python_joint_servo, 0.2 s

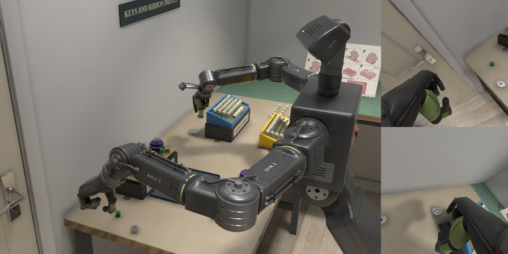R joints 90 49 -96 84 54 -84 93, 589 -365 949, 0 1 -100, 59 -81 -1, 31, tips 16 15 108, 16 79 108, 6 44 74, -10 40 66, -22 39 59. L joints 83 79 -78 92 80 -58 16, 517 468 1002, 0 -2 -100, -100 -2 0, 8, tips 17 -30 107, 18 -64 108, 6 -43 74, -10 -40 66, -21 -39 60. Torso joints 424. Base. Camera -98 1248 1687, 37 -83 -41, -91 -41 0
right.servo_j([1.566, 0.850, -1.681, 1.465, 0.943, -1.464, 1.630])
right.gripper.move(0.031)
right.move_thumb(0.016, 0.015, 0.108)
right.move_index(0.016, 0.079, 0.108)
right.move_middle(0.006, 0.044, 0.074)
right.move_ring(-0.010, 0.040, 0.066)
right.move_little(-0.022, 0.039, 0.059)
left.servo_j([1.441, 1.381, -1.369, 1.604, 1.393, -1.011, 0.281])
left.gripper.move(0.008)
left.move_thumb(0.017, -0.030, 0.107)
left.move_index(0.018, -0.064, 0.108)
left.move_middle(0.006, -0.043, 0.074)
left.move_ring(-0.010, -0.040, 0.066)
left.move_little(-0.021, -0.039, 0.060)
torso.move(0.424)
base.move(0.000, 0.000, 0.000)

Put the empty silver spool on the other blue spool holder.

right.servo_j([1.536, 0.795, -1.669, 1.247, 0.939, -1.419, 1.582])
right.move_ring(-0.010, 0.040, 0.067)
right.move_little(-0.021, 0.039, 0.059)
left.gripper.move(0.009)
left.move_index(0.017, -0.065, 0.109)
left.move_middle(0.006, -0.044, 0.073)
left.move_ring(-0.010, -0.040, 0.065)
